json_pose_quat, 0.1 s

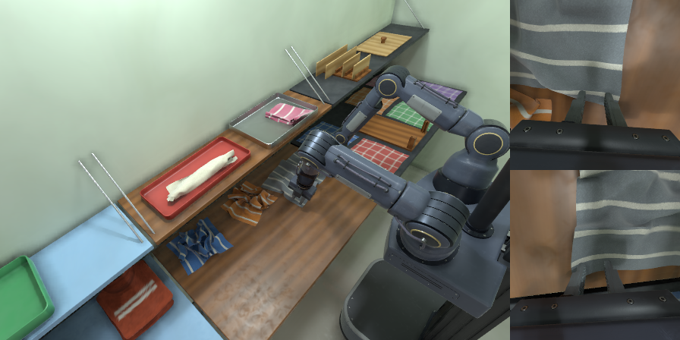R 576 -156 19, 24 4 -97, 96 14 25, 29. L 562 112 19, 24 3 -97, -96 -12 -24, 30. Base. Camera 44 778 1013, 56 -47 -69, -71 -70 -10
{"right": {"position": [0.576, -0.156, 0.019], "rotation": [0.079, 0.649, 0.751, 0.095], "gripper": 0.029}, "left": {"position": [0.562, 0.112, 0.019], "rotation": [0.090, -0.745, 0.656, -0.083], "gripper": 0.030}, "base": [0.000, 0.000, 0.000]}

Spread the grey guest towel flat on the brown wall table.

{"right": {"position": [0.553, -0.158, 0.016], "rotation": [0.068, 0.667, 0.738, 0.075], "gripper": 0.030}, "left": {"position": [0.544, 0.127, 0.017], "rotation": [0.073, -0.735, 0.670, -0.067]}}
